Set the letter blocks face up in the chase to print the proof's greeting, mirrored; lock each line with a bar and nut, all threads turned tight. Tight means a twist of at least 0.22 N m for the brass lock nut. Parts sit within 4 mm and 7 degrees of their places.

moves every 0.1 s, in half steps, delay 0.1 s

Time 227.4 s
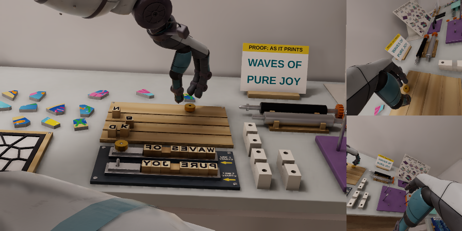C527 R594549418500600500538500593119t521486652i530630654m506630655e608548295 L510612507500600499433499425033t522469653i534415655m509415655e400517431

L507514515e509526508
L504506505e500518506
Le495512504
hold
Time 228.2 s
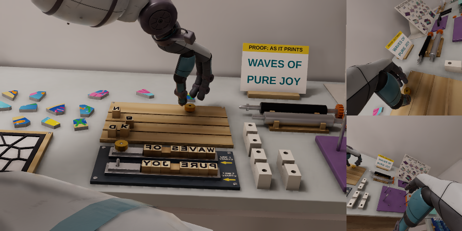C527 R594549418500600500538500593119t521486652i530630654m506630655e608548295 L512614510500600500435500424033t522469653i534415655m509415655e402524433

L501508504e501514504
L503518510500498500500e507526508
L503526510e501532507
L502526506e500526506
L500522503e500522506
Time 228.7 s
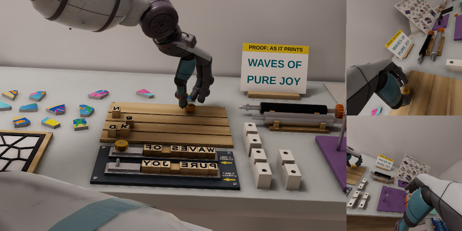C527 R594549418500600500538500593119t521486652i530630654m506630655e608548295 L513617511500600500435500424033t522469653i534415655m509415655e402528434

L500516500t500498500i500502500m500502500
L500510500t500494500i500505500m500506500
Li500505500
Lt500494500i500505500m500506500
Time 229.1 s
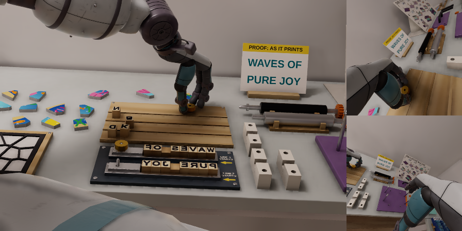C527 R593549418500600500538500593119t521486652i530630654m506630655e608548295 L512620512500600500435500424030t522468654i534418655m509417655e402531434

Lt500494500i500505500m500506500
Lt500493500i500505500m500506500
L500508500t500497499i500505500m500501499
L500508500i500505500m500500499
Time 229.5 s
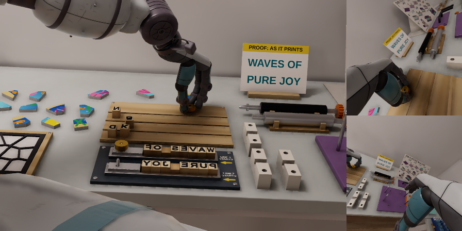C527 R593549418500600500538500593119t521486652i530630654m506630655e608548295 L512620512500600500435500424020t522464654i534424655m509424655e402531434

Lt500493499i500501500m500504499
Lt501489498i499502499m500506499
Lt501485497i499503498m499507498
Lt501484496i499505498m499507497
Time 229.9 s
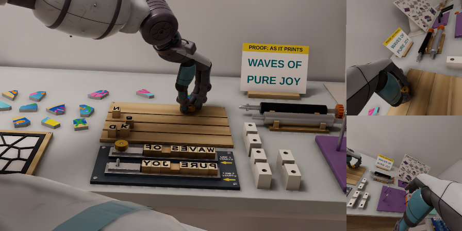C527 R593549418500600500538500593119t521486652i530630654m506630655e608548295 L512620512500600500435500424018t521464654i534426655m509424655e402531434

hold
Lt501486496m500507497
L500502500
L500488500
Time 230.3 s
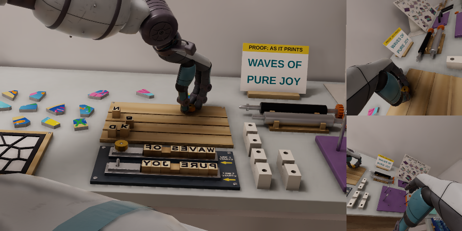C527 R594549418500600500538500593119t521486652i530630654m506630655e608548295 L512620512500600500435500424016t522462654i534426654m509424655e402531434

L499470498
L494446487500496500500
L487434472500488500500
L474444451500472500500e470436486
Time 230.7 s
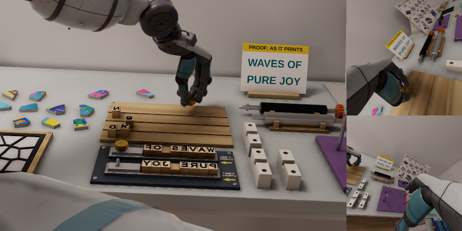C527 R594549418500600500538500593119t521486652i530630654m506630655e608548295 L512613510500600500437500422016t522462654i534426655m509424655e400528434

L465468435498458501500e461452489
L460486423498448501500e454480495
L455496414500436500500e462494498
L451500405501426502500e484480493
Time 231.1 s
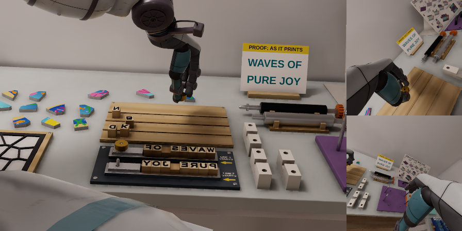C527 R594549418500600500538500593119t521486652i530630654m506630655e608548295 L506607499500600500458500409016t522462654i534426655m509424655e392519432

L448500400500420503500e500484494
L448498397498418501500e510498499
L447502395497418503500e521500500
L446502397497418503500e531490497
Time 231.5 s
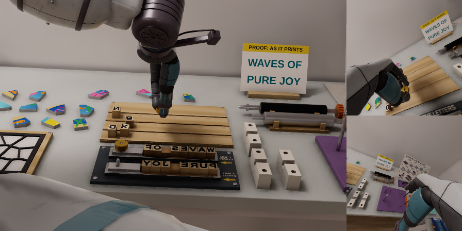C527 R594549418500600500538500593119t521486652i530630654m506630655e608548295 L494607476502600501518501402016t522462654i534426655m509424655e389517431

L447504395498418504500e537484494
L448504397498422504500e536490496
L451504403495430504500e530482492
L455508414495444504500e519486494
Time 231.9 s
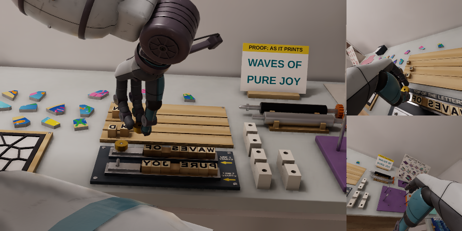C527 R594549418500600500538500593119t521486652i530630654m506630655e608548295 L484607455502600502567500426016t522462654i534426655m509424655e394515430

L464516431495466504500e509494498
L473524447495484504500
L483520467497494503500
L492516481
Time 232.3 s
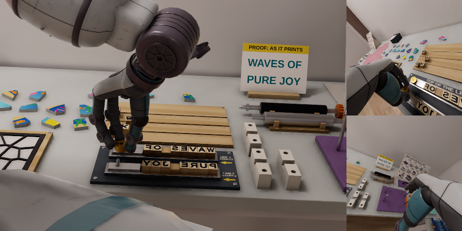C527 R593549418500600500538500593119t521486652i530630654m506630655e608548295 L477610442500600501582500442016t522462654i534426655m509424655e395513430

L495508491
hold
hold
hold
hold
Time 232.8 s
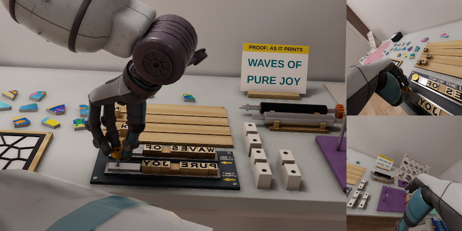C527 R594549418500600500538500593119t521486652i530630654m506630655e608548295 L476611441500600500582500443016t522462654i534426655m509424655e395514430

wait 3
L502504499
L502508499
L502510499
L500510500
L500512500
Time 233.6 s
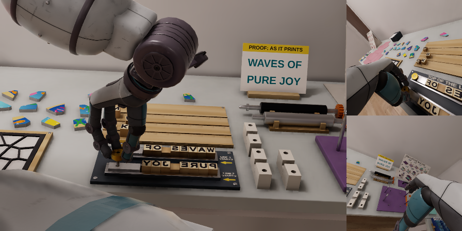C527 R594549418500600500538500593119t521486652i530630654m506630655e608548295 L476613440500600500582500443016t522462654i534426655m509424655e395515430

L500512500
L500510500
L500510500
L500510500
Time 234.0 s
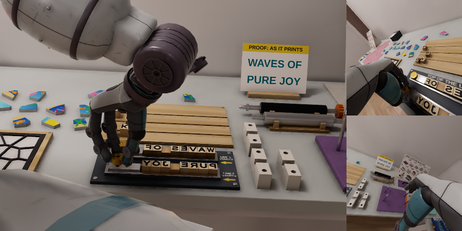C527 R594549418500600500538500593119t521486652i530630654m506630655e608548295 L476615440500600500582500443016t522462654i534426655m509424655e396516431

L500510500
L500500500
L500498500
hold
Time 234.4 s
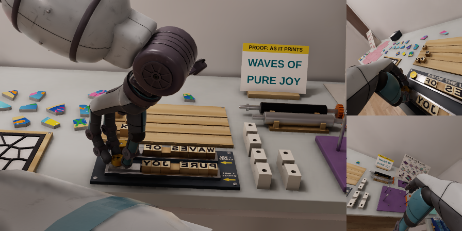C527 R593549418500600500538500593119t521486652i530630654m506630655e608548295 L476616440500600500582500443016t522462654i534425655m509424655e396517431

hold
hold
hold
L500504500500516500500t500486496i498507497m499509496
L500506500500538500500t501481495i498509497m499511496
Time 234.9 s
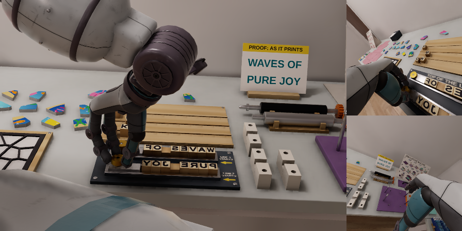C527 R594549418500600500538500593119t521486652i530630654m506630655e608548295 L476616441500600500581500442016t522462654i534425655m509424655e396517431

L498506501499562498500i498510497e459488495
L498506501499580498500
L500506500500590500500t501480494
L500506500500592500500i499509497e402532502
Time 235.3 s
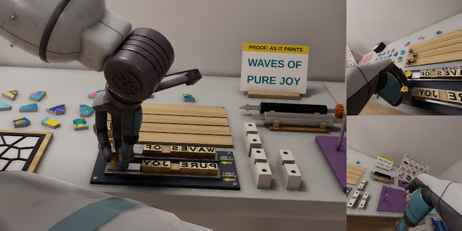C527 R594549418500600500538500593119t521486652i530630654m506630655e608548295 L476616441500600500548500412016t522462654i533426654m508425655e388515430

L498506501500592500500
L498508501499594498500e389528490
L500506500500594497500e386528484
L498506501500592497500e384550484
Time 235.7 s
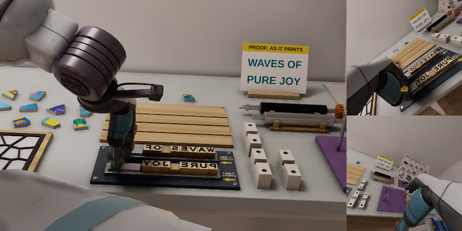C527 R593549418500600500538500593119t521486652i530630654m506630655e608548295 L476616441499600500485499401015t521462654i534427654m508425655e368519429

L498508501499592498500
L498508501499592498500
L500508503499584498500e438512480
L498508501497574497500e459500483
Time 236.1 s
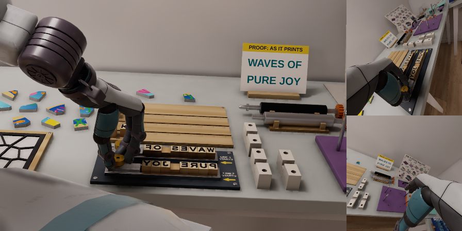C527 R593549418500600500538500593119t521486652i530630654m506630655e608548295 L476616440499600500429499430015t521462654i534427654m508425655e349526426

L500508503499568498500e477492488
L500508503499562498500e489494493
L500508503499558498500e493516501
L501508502499556498500e492538507
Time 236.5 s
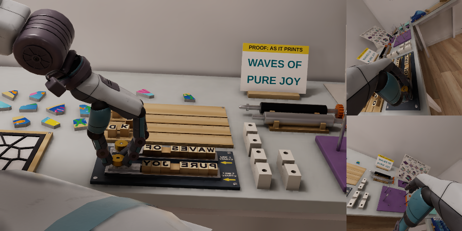C527 R593549418500600500538500593119t521486652i530630654m506630655e608548295 L476616440499600500405500469015t521462654i534427654m508426655e344524423

L501508502499556498500e495546510
L501508502497556500500
L501508502497558500500
L501508502498564501500
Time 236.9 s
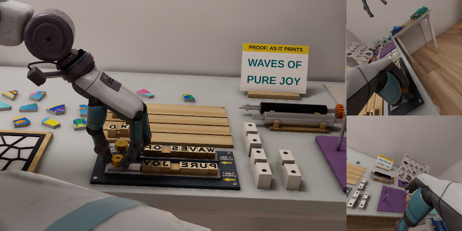C527 R593549418500600500538500593119t521486652i530630654m506630655e608548295 L476616440500600500400500507015t521462654i534427654m508426655e343532424

L501508502500574500500e535552523
L503506500500582500500e555544527
L503506500498588501500
L503506500498590501500e584532531
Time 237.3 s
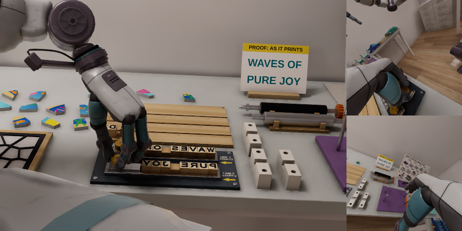C527 R593549418500600500538500593119t521486652i530630654m506630655e608547295 L476616440501600501417500556015t521462654i534427654m508426655e349542429

L503506500498592501500
L502506499498592501500e592512524
L502506499500594503500
L503506500500594503500e595500516
